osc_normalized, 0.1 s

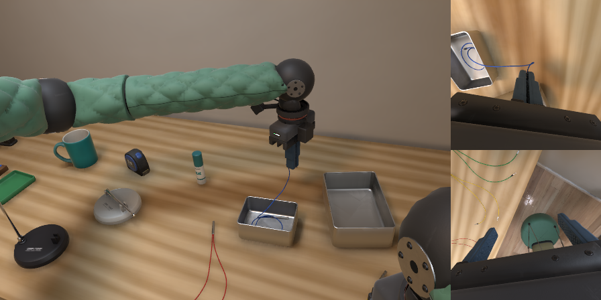R 639 52 217, 0 0 -100, 0 -100 0, 110. L 755 585 96, -1 -1 -100, 86 50 -1, 2. Camera 466 -58 626, 17 81 -56, 96 -27 -11

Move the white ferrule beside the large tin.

[0.000, 0.000, 0.000, 0.000, 0.000, 0.000, -1.00, 0.022, 0.015, -0.106, -0.003, 0.002, 0.035, 1.00]
